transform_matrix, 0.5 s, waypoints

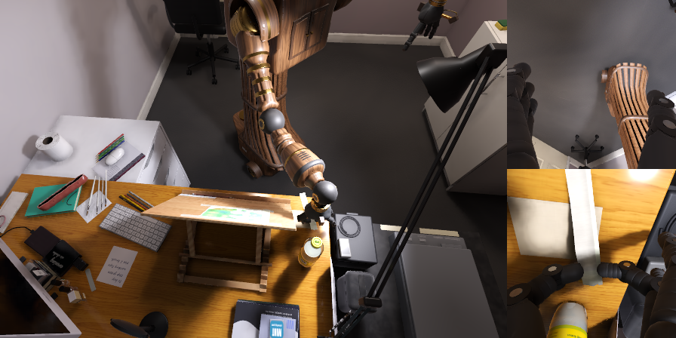R 671 -419 776, 3 -2 -100, 55 84 -1, 13, tips 0 -18 129, 23 79 144, 0 13 130, -23 79 145. L 436 370 1084, 0 0 -100, 0 -100 0, 126, tips 0 76 145, 23 -74 147, 0 -74 147, -23 -74 147. Camera 819 -799 1752, -42 31 -85, 63 78 -3
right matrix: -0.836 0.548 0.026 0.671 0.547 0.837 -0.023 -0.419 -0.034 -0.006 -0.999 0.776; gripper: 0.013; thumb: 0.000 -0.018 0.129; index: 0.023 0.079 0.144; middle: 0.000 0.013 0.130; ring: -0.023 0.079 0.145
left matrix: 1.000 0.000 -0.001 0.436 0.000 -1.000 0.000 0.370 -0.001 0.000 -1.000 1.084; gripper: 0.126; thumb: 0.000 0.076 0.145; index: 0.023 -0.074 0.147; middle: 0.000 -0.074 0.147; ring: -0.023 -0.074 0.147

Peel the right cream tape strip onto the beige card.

right matrix: -0.771 0.637 0.014 0.671 0.636 0.770 -0.056 -0.424 -0.046 -0.035 -0.998 0.785; gripper: 0.000; thumb: 0.000 -0.012 0.126; index: 0.023 0.078 0.145; middle: 0.000 0.006 0.127; ring: -0.023 0.078 0.145
left matrix: 1.000 0.000 0.000 0.435 0.000 -1.000 0.000 0.370 0.000 0.000 -1.000 1.084
